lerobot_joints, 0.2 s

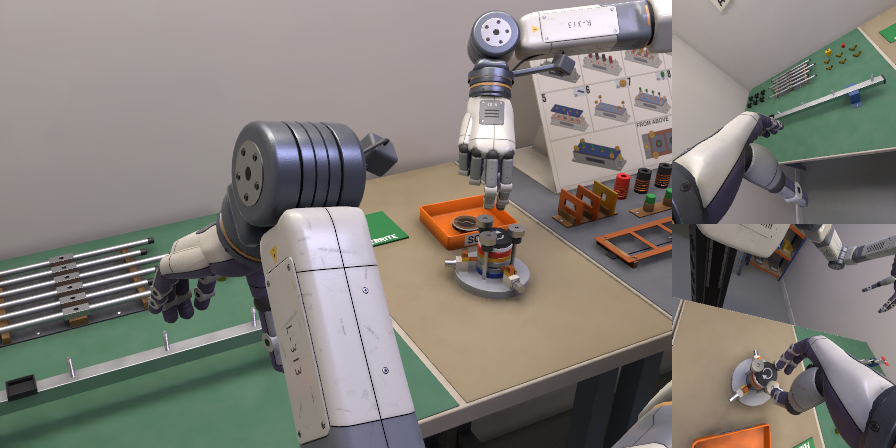R joints 108 31 -109 79 -36 80 93, 525 -100 135, -1 -1 -100, -59 81 0, 29, tips 15 24 124, 24 69 125, 6 68 125, -10 40 65, -22 40 58. L joints 23 79 16 115 81 -97 22, 438 445 241, 0 0 -100, -100 0 0, 96, tips 15 12 123, 21 -106 124, 4 -106 125, -13 -107 122, -28 -104 102. Torso joints 627. Base. Camera -7 771 665, 61 -62 -50, -72 -70 -1
{"right_j1.pos": 107.5, "right_j2.pos": 30.9, "right_j3.pos": -109.2, "right_j4.pos": 78.8, "right_j5.pos": -36.1, "right_j6.pos": 80.4, "right_j7.pos": 93.0, "right_grip.pos": 30, "right_thumb_x.pos": 14.7, "right_thumb_y.pos": 24.5, "right_thumb_z.pos": 123.9, "right_index_x.pos": 24.2, "right_index_y.pos": 69.0, "right_index_z.pos": 125.0, "right_middle_x.pos": 5.9, "right_middle_y.pos": 68.3, "right_middle_z.pos": 125.0, "right_ring_x.pos": -9.9, "right_ring_y.pos": 40.0, "right_ring_z.pos": 64.8, "right_little_x.pos": -21.8, "right_little_y.pos": 39.7, "right_little_z.pos": 58.5, "left_j1.pos": 23.4, "left_j2.pos": 78.6, "left_j3.pos": 16.1, "left_j4.pos": 115.1, "left_j5.pos": 80.9, "left_j6.pos": -96.6, "left_j7.pos": 21.6, "left_grip.pos": 100, "left_thumb_x.pos": 15.0, "left_thumb_y.pos": 12.0, "left_thumb_z.pos": 123.1, "left_index_x.pos": 21.1, "left_index_y.pos": -105.7, "left_index_z.pos": 124.2, "left_middle_x.pos": 4.0, "left_middle_y.pos": -106.2, "left_middle_z.pos": 125.3, "left_ring_x.pos": -12.5, "left_ring_y.pos": -106.9, "left_ring_z.pos": 121.5, "left_little_x.pos": -28.1, "left_little_y.pos": -104.4, "left_little_z.pos": 102.2, "t1.pos": 627.4, "forward.pos": 0.0, "left.pos": 0.0, "turn_left.pos": 0.0}

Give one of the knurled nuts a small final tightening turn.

{"right_j1.pos": 107.2, "right_j2.pos": 29.0, "right_j3.pos": -107.7, "right_j4.pos": 77.1, "right_j5.pos": -36.3, "right_j6.pos": 87.0, "right_j7.pos": 86.2, "right_grip.pos": 31, "right_thumb_x.pos": 15.2, "right_thumb_y.pos": 23.8, "right_thumb_z.pos": 124.0, "right_index_x.pos": 24.2, "right_index_y.pos": 69.0, "right_index_z.pos": 125.0, "right_middle_x.pos": 5.8, "right_middle_y.pos": 68.1, "right_middle_z.pos": 124.9, "right_ring_x.pos": -9.9, "right_ring_y.pos": 40.0, "right_ring_z.pos": 66.2, "right_little_x.pos": -21.5, "right_little_y.pos": 39.7, "right_little_z.pos": 58.6, "left_j1.pos": 23.4, "left_j2.pos": 78.6, "left_j3.pos": 16.1, "left_j4.pos": 115.1, "left_j5.pos": 80.9, "left_j6.pos": -96.7, "left_j7.pos": 21.6, "left_grip.pos": 100, "left_thumb_x.pos": 15.0, "left_thumb_y.pos": 12.0, "left_thumb_z.pos": 123.1, "left_index_x.pos": 21.1, "left_index_y.pos": -105.6, "left_index_z.pos": 124.2, "left_middle_x.pos": 3.9, "left_middle_y.pos": -106.2, "left_middle_z.pos": 125.3, "left_ring_x.pos": -12.6, "left_ring_y.pos": -106.9, "left_ring_z.pos": 121.5, "left_little_x.pos": -28.2, "left_little_y.pos": -104.4, "left_little_z.pos": 102.2, "t1.pos": 627.3, "forward.pos": -0.1, "left.pos": -0.1, "turn_left.pos": 0.0}
